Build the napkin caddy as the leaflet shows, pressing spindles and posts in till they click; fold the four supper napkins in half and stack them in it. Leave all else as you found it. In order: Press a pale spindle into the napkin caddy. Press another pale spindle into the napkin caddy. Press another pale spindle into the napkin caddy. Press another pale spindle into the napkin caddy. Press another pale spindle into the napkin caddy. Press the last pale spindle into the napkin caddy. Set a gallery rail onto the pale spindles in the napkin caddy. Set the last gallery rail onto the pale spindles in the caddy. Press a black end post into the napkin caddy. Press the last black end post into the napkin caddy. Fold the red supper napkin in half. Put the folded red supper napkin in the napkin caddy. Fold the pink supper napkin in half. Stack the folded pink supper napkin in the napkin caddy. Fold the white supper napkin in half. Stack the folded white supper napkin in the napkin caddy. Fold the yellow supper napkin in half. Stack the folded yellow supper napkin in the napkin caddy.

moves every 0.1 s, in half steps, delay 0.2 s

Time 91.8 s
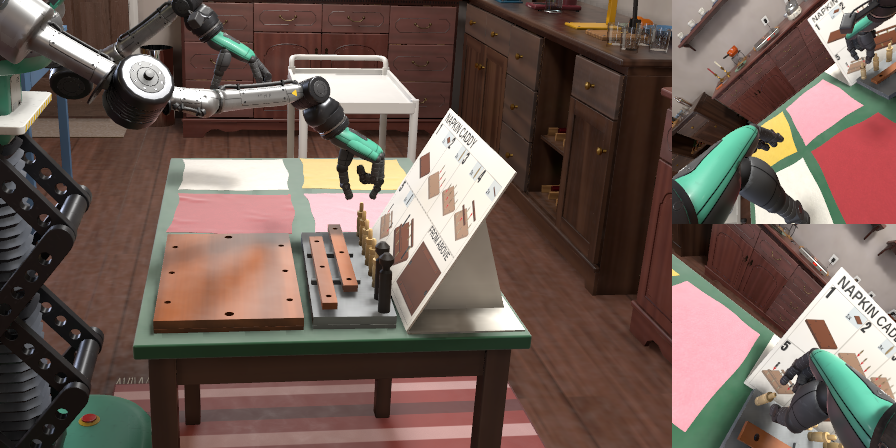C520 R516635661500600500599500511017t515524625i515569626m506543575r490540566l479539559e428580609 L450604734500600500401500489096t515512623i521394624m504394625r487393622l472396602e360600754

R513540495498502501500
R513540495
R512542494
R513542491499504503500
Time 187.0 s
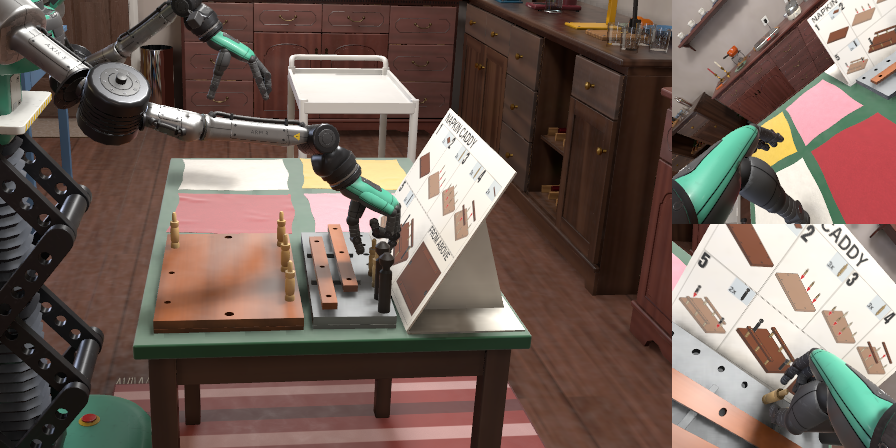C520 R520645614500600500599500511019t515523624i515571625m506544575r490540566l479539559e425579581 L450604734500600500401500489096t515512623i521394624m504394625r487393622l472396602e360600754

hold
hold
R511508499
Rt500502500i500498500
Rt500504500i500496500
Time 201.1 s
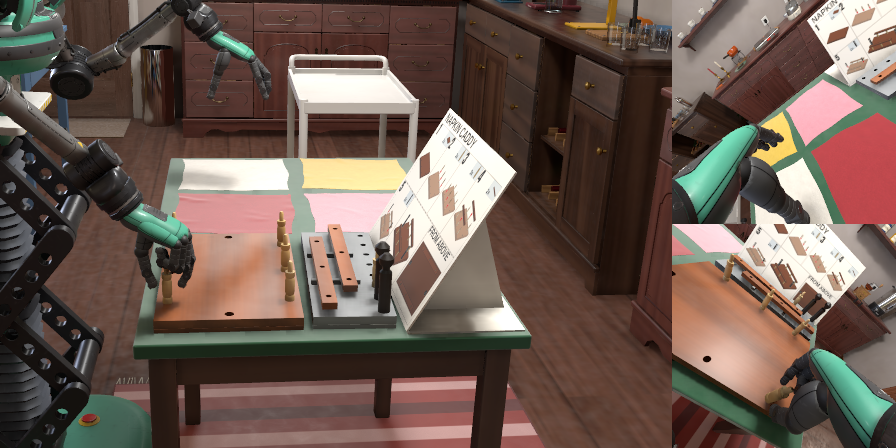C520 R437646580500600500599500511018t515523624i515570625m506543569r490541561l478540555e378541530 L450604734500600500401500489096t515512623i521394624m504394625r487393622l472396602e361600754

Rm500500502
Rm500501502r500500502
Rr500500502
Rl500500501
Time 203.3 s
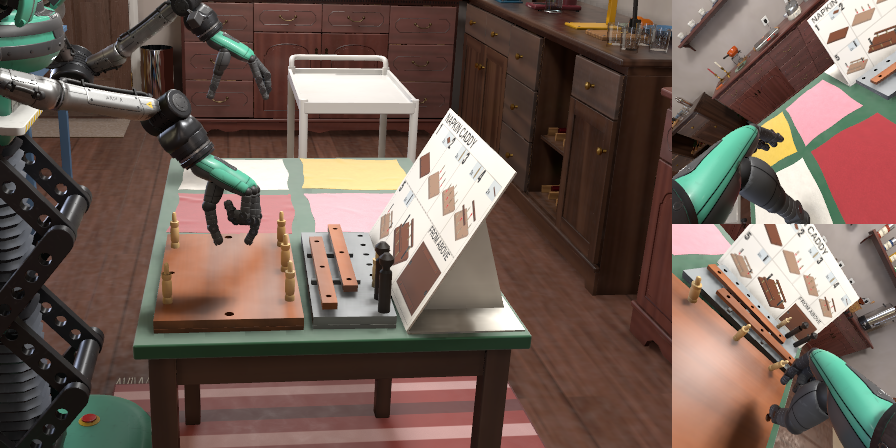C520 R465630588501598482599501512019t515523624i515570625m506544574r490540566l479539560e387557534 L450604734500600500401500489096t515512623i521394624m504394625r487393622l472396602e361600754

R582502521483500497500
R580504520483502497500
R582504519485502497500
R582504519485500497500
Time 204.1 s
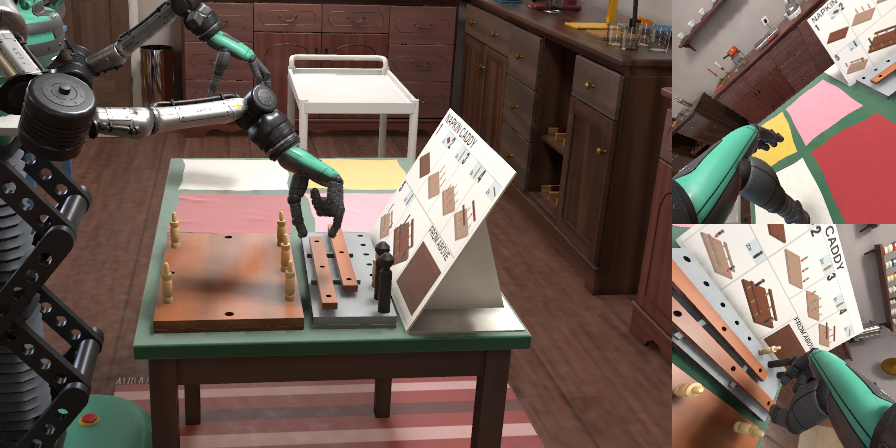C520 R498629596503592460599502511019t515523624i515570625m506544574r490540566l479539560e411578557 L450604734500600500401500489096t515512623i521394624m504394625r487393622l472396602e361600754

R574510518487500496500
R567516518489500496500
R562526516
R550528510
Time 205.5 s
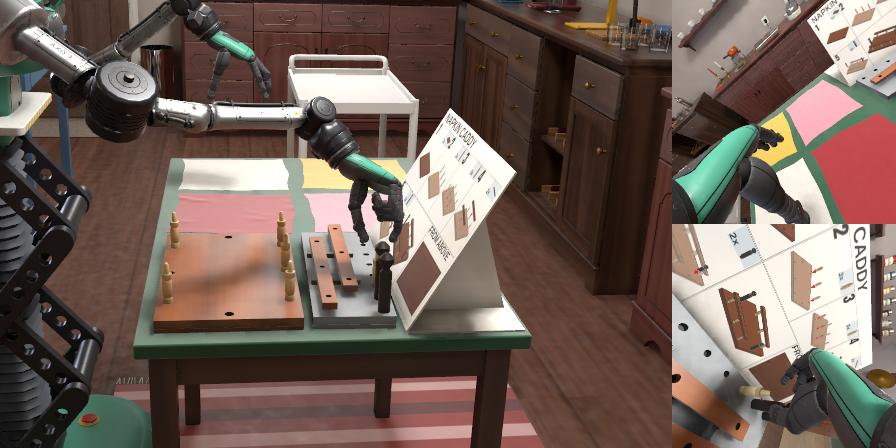C520 R521634603505586450599501511019t515523624i515570625m506544574r490540566l479539560e427578584 L450604734500600500401500489096t515512623i521394624m504394625r487393622l472396602e361600754

R509530500
R511536499502500499500
R511542499
R512544501
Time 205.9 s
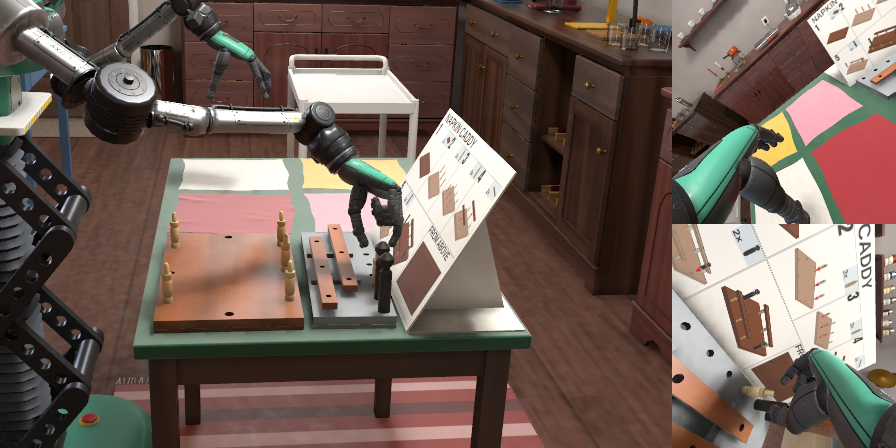C520 R521637602505587450599500511019t515523624i515570625m506544574r490540566l479539560e426579584 L450604734500600500401500489096t515512623i521394624m504394625r487393622l472396602e361600754

R510542502
R510538502
R512530501
R512522501
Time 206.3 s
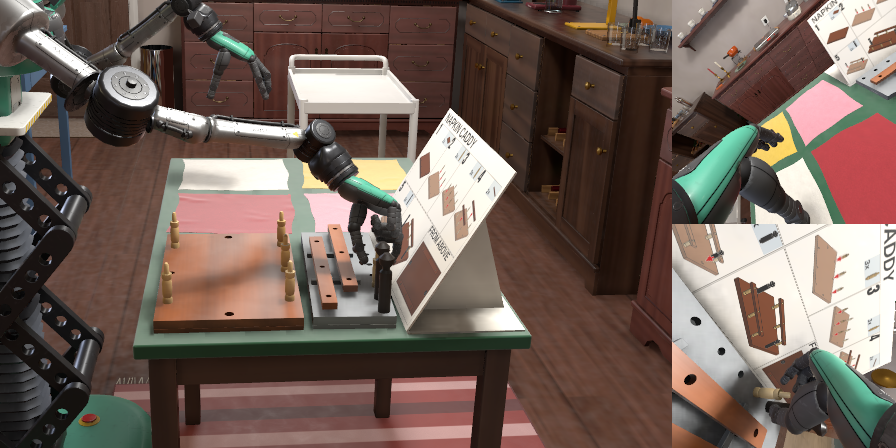C520 R521644602505587451599500511019t515523624i515570625m506544574r490540566l479539560e426581588 L450604734500600500401500489096t515512623i521394624m504394625r487393622l472396602e361600754

hold
hold
hold
Rt500505500i500496500
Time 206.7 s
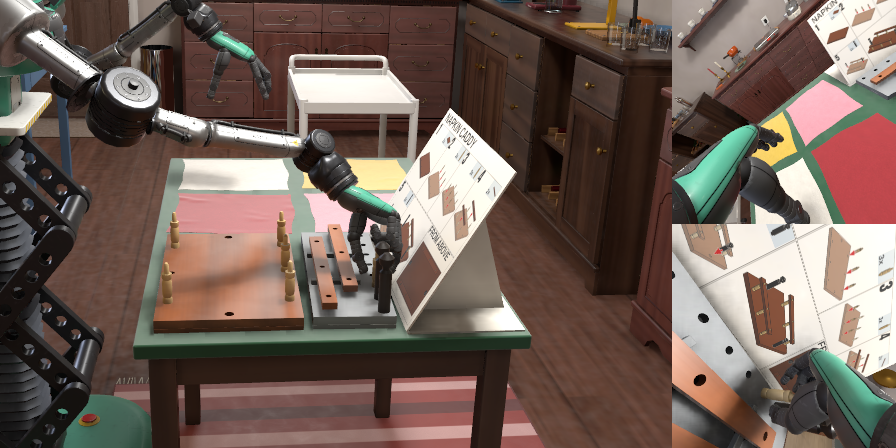C520 R522647602506587451599500511019t515523624i515570625m506544574r490540566l479539560e426581589 L450604734500600500401500489096t515512623i521394624m504394625r487393622l472396602e361600754

hold
Rt500505500i500496500
Rt500504500i500495500
Rt500504500
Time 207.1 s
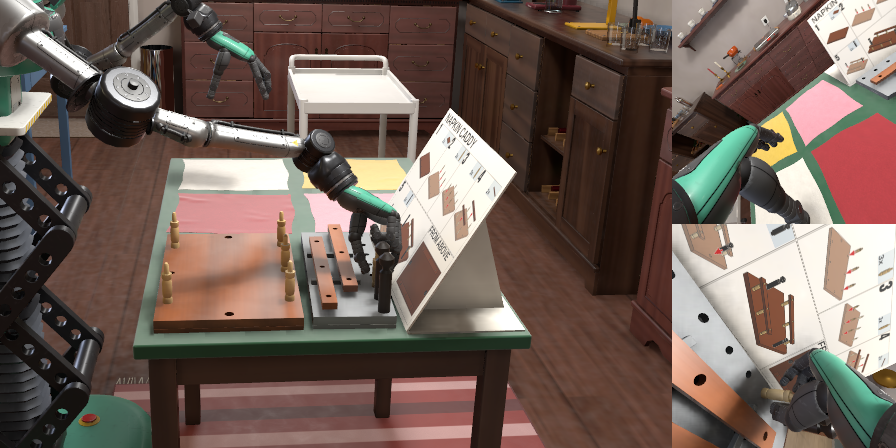C520 R522647602506587451599500511013t515528624i516567625m506544574r490540566l479539560e426582589 L450604734500600500401500489096t515512623i521394624m504394625r487393622l472396602e361600754

Rt500504500i500495500
Rt500504500i500495500
Rt499504500i500495500
Rt499500500i500498500
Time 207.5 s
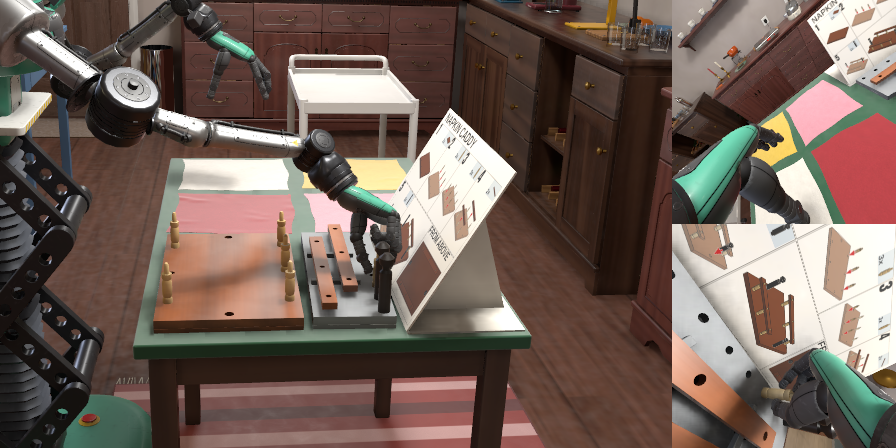C520 R521647602506587451599500511005t515532624i516561626m506544574r490540566l479539560e426582589 L450604734500600500401500489096t515512623i521394624m504394625r487393622l472396602e361600754

Rt501504498i501496498m500500499l500500499
Rt501509497i501492497m500500497r500500497l501501498
Rt502512496i502490496l501500497
Rt501511497m500500497r500500497l501501497
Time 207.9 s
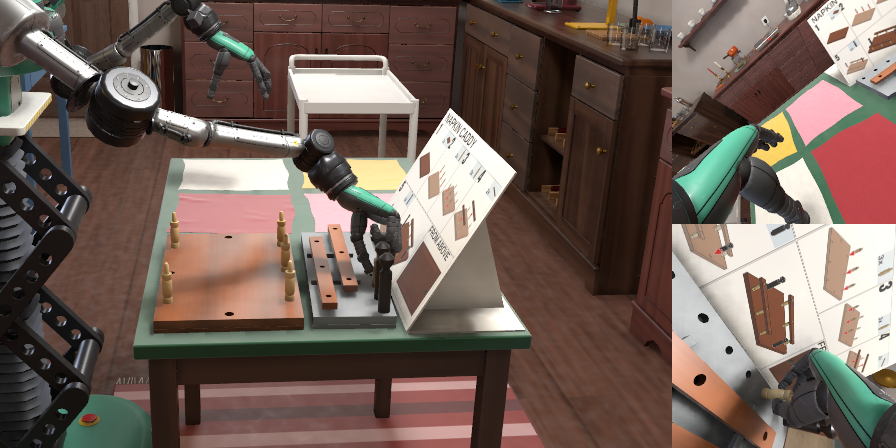C520 R522647602506587451599500511004t515532624i516560625m506544574r490540566l479539559e426582589 L450604734500600500401500489096t515512623i521394624m504394625r487393622l472396602e361600754

Rm500500497r500500497
Rm500500497r500500497l500500498
Rm500500497r500500497l500500498
hold
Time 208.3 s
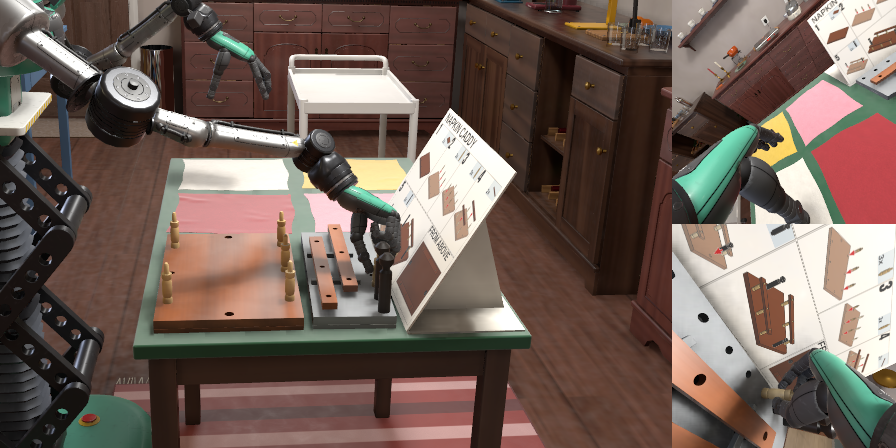C520 R522647602506587451599500511003t515534624i516559625m507544570r490540562l479540556e426582589 L450604734500600500401500489096t515512623i521394624m504394625r487393622l472396602e361600754

Rm500500497r500501497l500501498
hold
Rt502510497m500500497r500501498l500501498
hold
Rm500500497r500501499
Ri501491497m500501498l500501499
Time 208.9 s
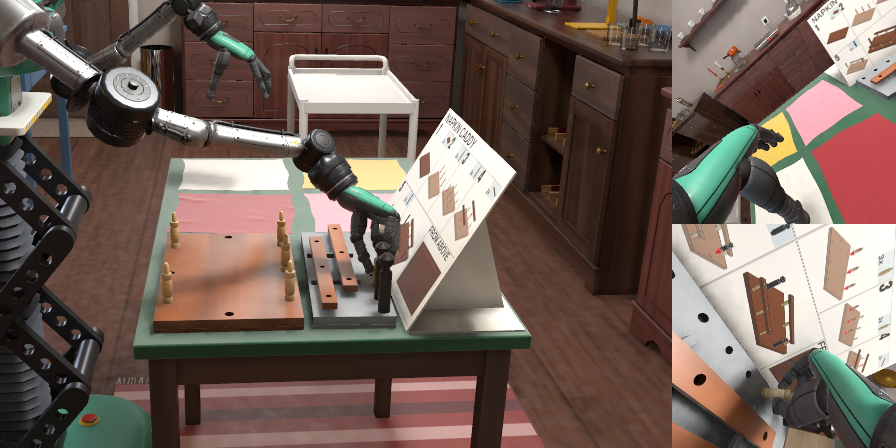C520 R522647602506587451599500511003t515533624i516559625m507544565r490541557l478541552e426582589 L450604734500600500401500489096t515512623i521394624m504394625r487393622l472396602e361600754

hold
Rr500501499
R510506502
R510502502
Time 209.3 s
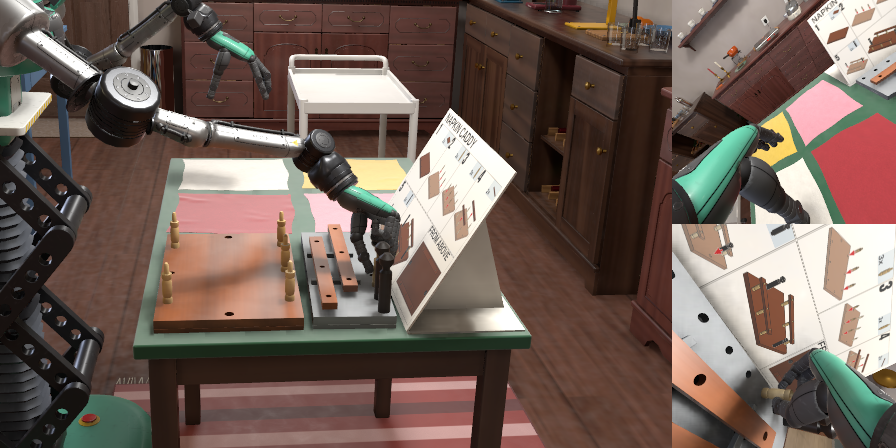C520 R522647602506587451599500511003t516533624i516559625m507545563r490542557l478542551e426582589 L450604734500600500401500489096t515512623i521394624m504394625r487393622l472396602e361600754

R511496499
R511490499
R510486502e487494448
R510486502
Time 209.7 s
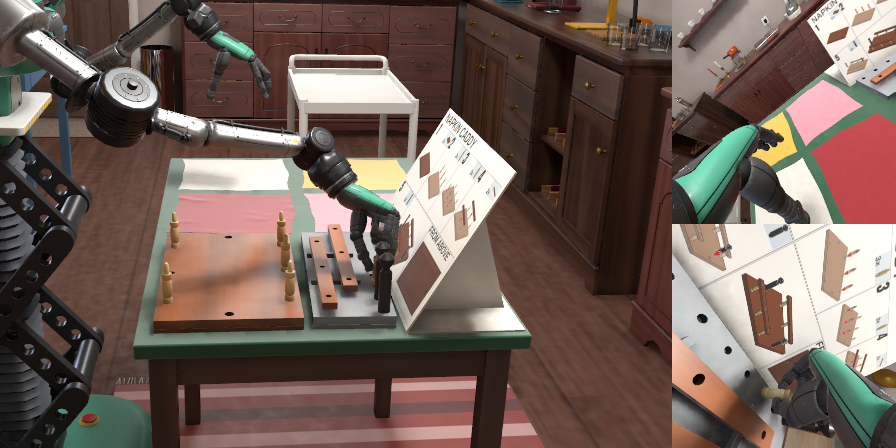C520 R521646602506587451599500511004t516533624i516559625m507545563r490542556l478542551e426581588 L450604734500600500401500489096t515512623i521394624m504394625r487393622l472396602e361600754

R510488502498500501500
R510494502
R512500501
R512504501
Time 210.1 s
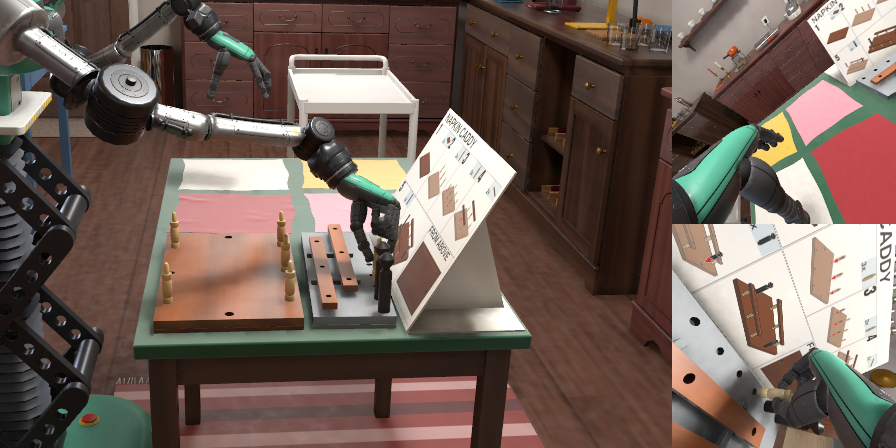C520 R521642602506587450599500511004t516533624i516559625m507545563r490542556l478542551e426580586 L450604734500600500401500489096t515512623i521394624m504394625r487393622l472396602e360600754

hold
hold
R509494500
R505480502
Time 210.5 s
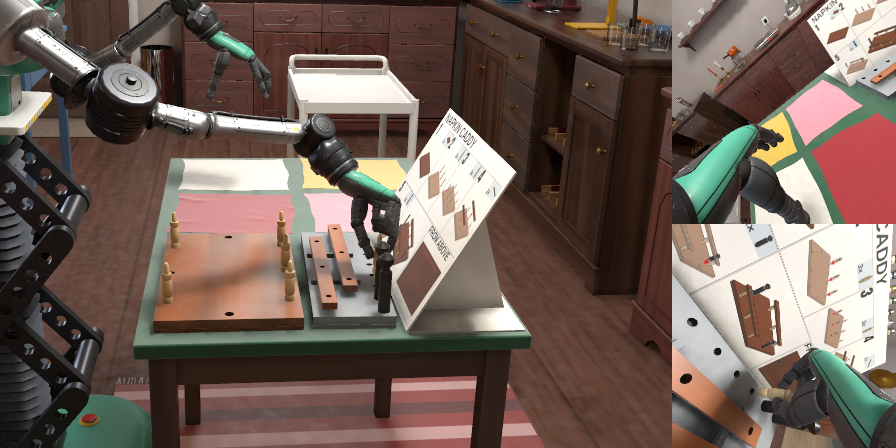C520 R521641602506586450599500511004t516533624i516559625m507545563r490542556l478542551e426579586 L450604734500600500401500489096t515512623i521394624m504394625r487393622l472396602e360600754

R496466500
R480462501
R456474502
R436492501
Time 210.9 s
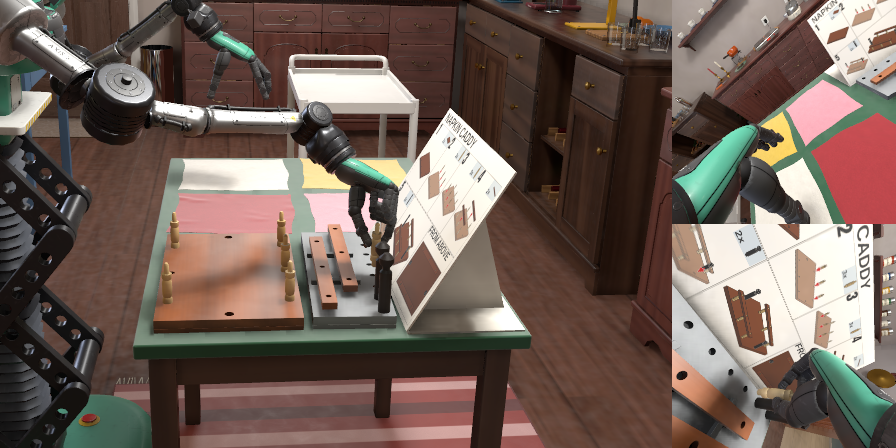C520 R520634602506586450599500511004t516533624i516559625m507545563r490542556l478542551e426579583 L450604734500600500401500489096t515512623i521394624m504394625r487393622l472396602e360600754

R427502501
R425504502501502502500e449500421
R423506503e451496426
R424508505e450494433
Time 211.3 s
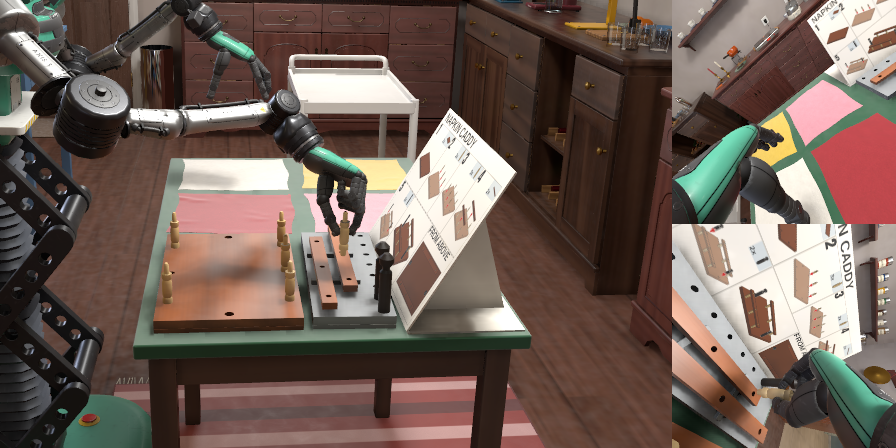C520 R503631603507587450599499511004t516533624i516559625m507545563r490542556l478542551e417581568 L450604734500600500401500489096t515512623i521394624m504394625r487393622l472396602e361600754

R424508505
R424506505
R423508508
R424508509
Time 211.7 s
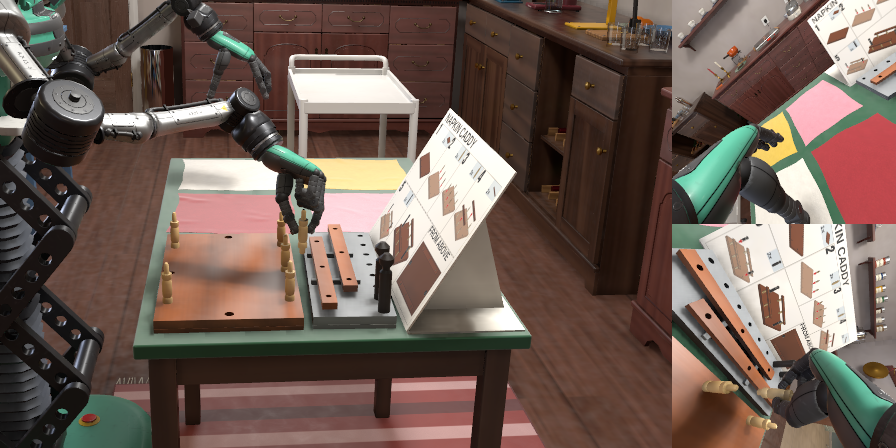C520 R485631604506587451599499511004t516533624i516559625m507545563r490542556l478542551e409581559 L450604734500600500401500489096t515512623i521394624m504394625r487393622l472396602e361600754

R423510512
R423510512
R423508512
R425506511
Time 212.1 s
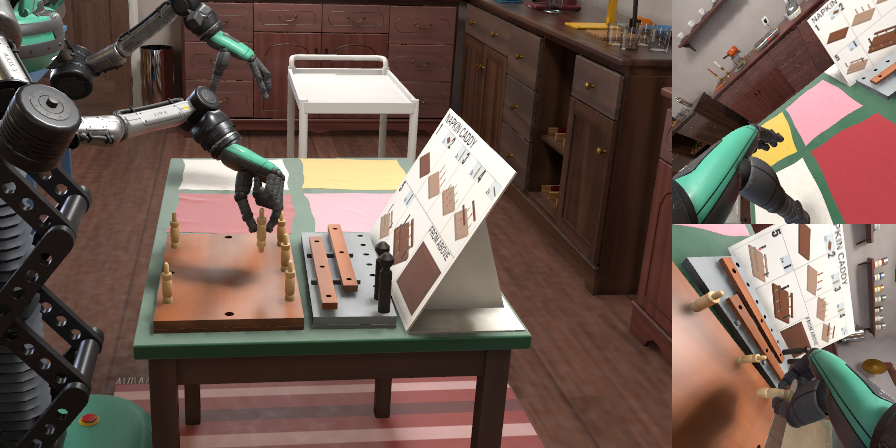C520 R470632606506587451599499511004t516533624i516559625m507545563r490542556l478542551e404581555 L450604734500600500401500489096t515512623i521394624m504394625r487393622l472396602e361600754

R425508511e469488471
R424510514499500503500
R426510513
R427512510
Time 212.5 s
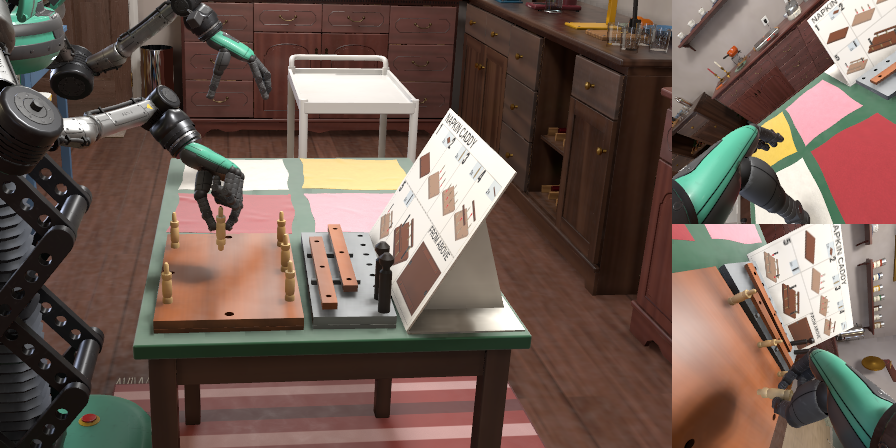C520 R453632608506587451599499511004t516533624i516559625m507545563r490542556l478542551e399581551 L450604734500600500401500489096t515512623i521394624m504394625r487393622l472396602e361600754

R435520508
R450528507
R468526507
R482520505
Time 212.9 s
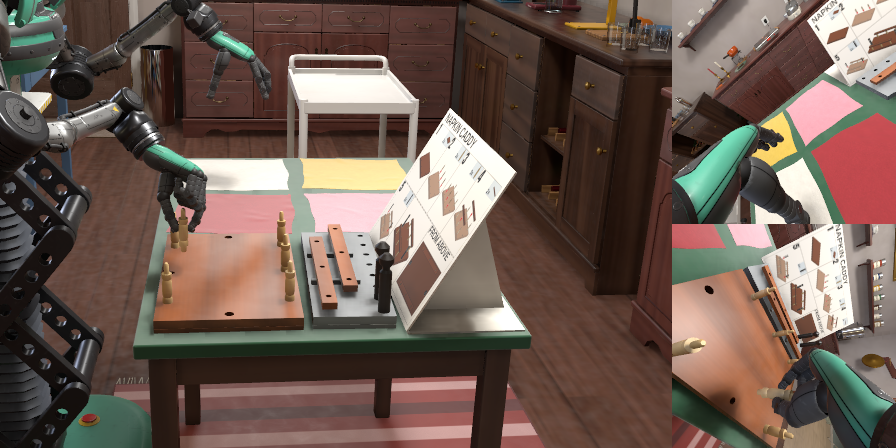C520 R436635610505587451599500511004t516533624i516559625m507545563r490542556l478542551e393583549 L450604734500600500401500489096t515512623i521394624m504394625r487393622l472396602e361600754

R492514502
hold
R503504501
Rt502511497r499501500
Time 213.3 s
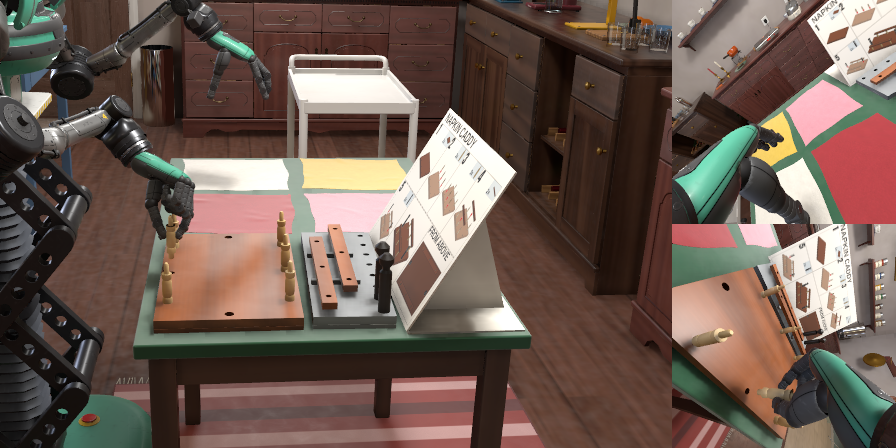C520 R434638610505587451599500511004t516533624i516559625m507545563r490542556l478542551e392584549 L450604734500600500401500489096t515512623i521394624m504394625r487393622l472396602e361600754

hold
hold
hold
R503506501
R503508501
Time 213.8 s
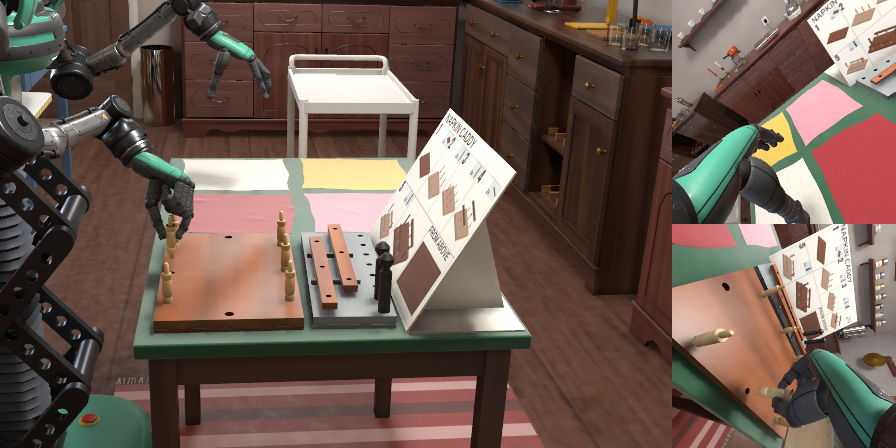C520 R434638611505587451599500511003t516534624i516559625m507545563r489543556l478542551e392584550 L450604734500600500401500489096t515512623i521394624m504394625r487393622l472396602e361600754

R502510499
R504512498
R504514498
R503514501
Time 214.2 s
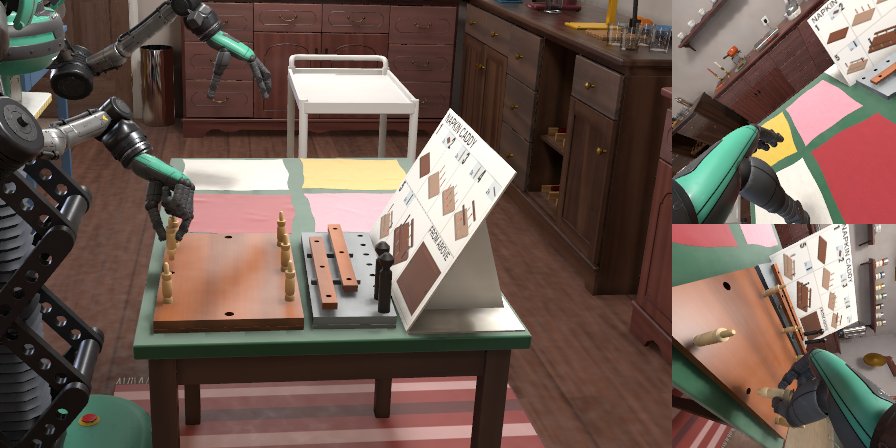C520 R434639610505587451599500511003t516534624i516559625m507545563r489543556l478542551e392584550 L450604734500600500401500489096t515512623i521394624m504394625r487393622l472396602e361600754

R503514501
R503512501
R502512499499498498500
R502514499
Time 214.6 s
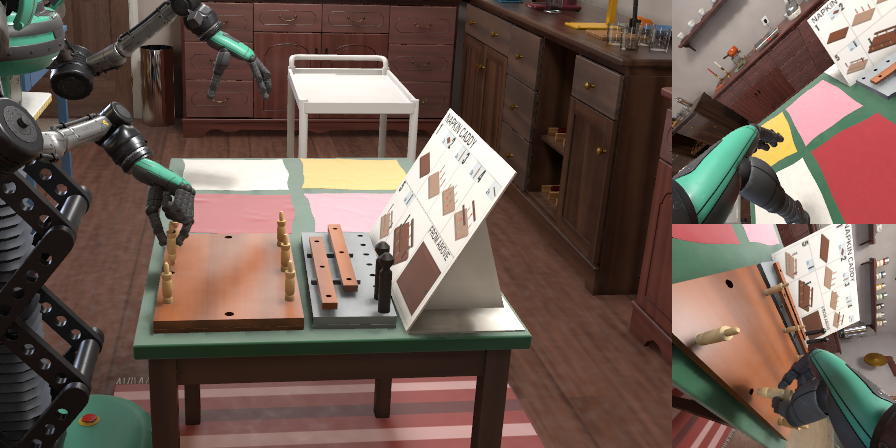C520 R434641610505587451599500511003t516534624i516559625m507545563r489543556l478542551e392585550 L450604734500600500401500489096t515512623i521394624m504394625r487393622l472396602e361600754

R502514499
R504514500
R504514500
R503512501
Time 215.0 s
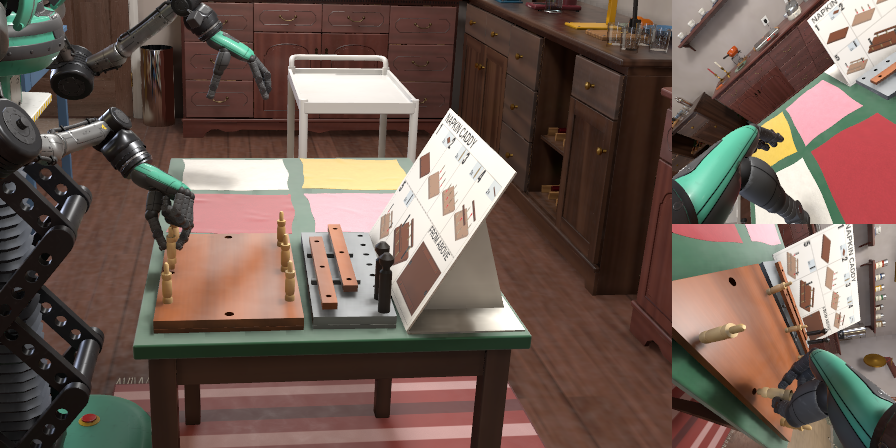C520 R434643610506587450599500511003t516534624i516559625m507545563r489543556l478542551e391585550 L450604734500600500401500489096t515512623i521394624m504394625r487393622l472396602e361600754

R503512501
R503514501
R503514501
R502500499
